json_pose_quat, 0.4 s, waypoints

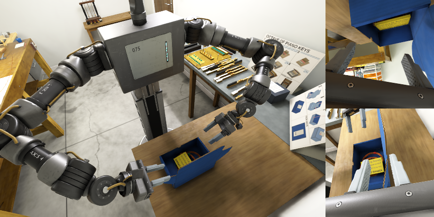R 548 -167 1086, 1 87 -50, 100 -2 -2, 36. L 449 121 971, -12 -78 -62, 86 -39 32, 85. Base. Camera 752 -210 1632, -64 24 -73, 44 89 -10
{"right": {"position": [0.548, -0.167, 1.086], "rotation": [0.357, -0.620, -0.603, -0.352], "gripper": 0.036}, "left": {"position": [0.449, 0.121, 0.971], "rotation": [0.348, 0.790, 0.428, -0.267], "gripper": 0.085}, "base": [0.000, 0.000, 0.000]}

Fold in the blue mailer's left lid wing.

{"right": {"position": [0.560, -0.147, 1.073], "rotation": [0.377, -0.633, -0.591, -0.329]}, "left": {"position": [0.499, 0.175, 0.984], "rotation": [0.393, 0.575, 0.564, -0.444]}}
